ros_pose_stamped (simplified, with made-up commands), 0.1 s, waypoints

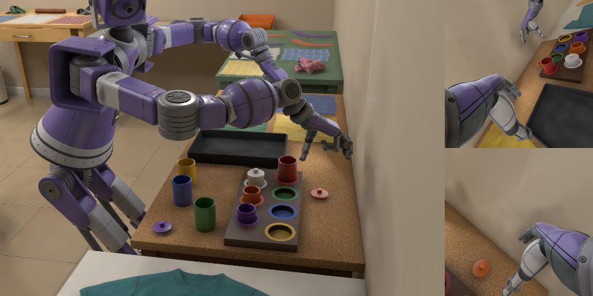R 685 -128 963, 8 2 -100, 99 15 8, 96, tips 15 -12 123, 24 105 124, 6 106 125, -10 40 66. L 519 237 983, 0 0 -100, -82 58 0, 72, tips 15 -3 124, 24 -90 126, 6 -90 126, -10 -40 66. Base. Camera 613 -1282 1541, -16 88 -44, 99 17 -2
right_pose: {position: {x: 0.6846, y: -0.1277, z: 0.9633}, orientation: {x: 0.652, y: 0.757, z: 0.032, w: 0.023}}
right_gripper: {position: 0.0960}
right_thumb: {thumb_x: 0.0150, thumb_y: -0.0123, thumb_z: 0.1230}
right_index: {index_x: 0.0240, index_y: 0.1054, index_z: 0.1243}
right_middle: {middle_x: 0.0059, middle_y: 0.1063, middle_z: 0.1253}
right_ring: {ring_x: -0.0099, ring_y: 0.0402, ring_z: 0.0662}
left_pose: {position: {x: 0.5193, y: 0.2375, z: 0.9829}, orientation: {x: -0.459, y: 0.888, z: 0.001, w: 0.000}}
left_gripper: {position: 0.0723}
left_thumb: {thumb_x: 0.0149, thumb_y: -0.0031, thumb_z: 0.1244}
left_index: {index_x: 0.0239, index_y: -0.0905, index_z: 0.1258}
left_middle: {middle_x: 0.0064, middle_y: -0.0904, middle_z: 0.1256}
left_ring: {ring_x: -0.0099, ring_y: -0.0403, ring_z: 0.0659}
base: {forward: 0.0000, left: 0.0000, turn_left: 0.000}

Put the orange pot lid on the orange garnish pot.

right_pose: {position: {x: 0.6745, y: -0.0868, z: 0.9684}, orientation: {x: 0.637, y: 0.771, z: 0.005, w: 0.000}}
right_thumb: {thumb_x: 0.0149, thumb_y: -0.0120, thumb_z: 0.1231}
right_index: {index_x: 0.0226, index_y: 0.1056, index_z: 0.1242}
right_middle: {middle_x: 0.0054, middle_y: 0.1063, middle_z: 0.1253}
right_ring: {ring_x: -0.0098, ring_y: 0.0402, ring_z: 0.0665}
left_pose: {position: {x: 0.5192, y: 0.2375, z: 0.9829}, orientation: {x: -0.459, y: 0.888, z: 0.001, w: 0.000}}
left_gripper: {position: 0.0733}
left_thumb: {thumb_x: 0.0156, thumb_y: -0.0032, thumb_z: 0.1245}
left_index: {index_x: 0.0239, index_y: -0.0906, index_z: 0.1258}
left_middle: {middle_x: 0.0063, middle_y: -0.0905, middle_z: 0.1256}
left_ring: {ring_x: -0.0099, ring_y: -0.0404, ring_z: 0.0651}
